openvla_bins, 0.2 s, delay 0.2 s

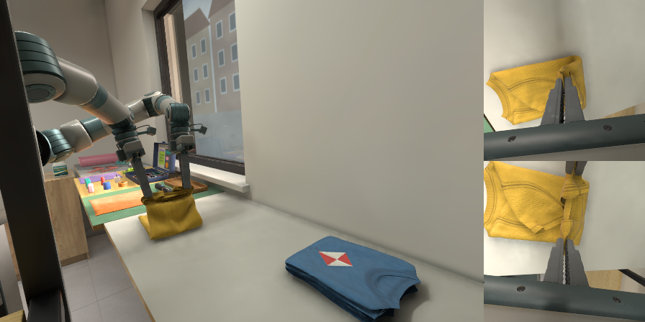R -303 105 804, 32 94 6, 51 -12 -85, 5. L -194 85 874, 13 99 -6, 51 -12 -85, 4. Base. Camera 353, -6 -98 -17

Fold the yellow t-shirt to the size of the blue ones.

121 134 141 125 128 125 0 121 135 142 124 128 127 0 128 128 128
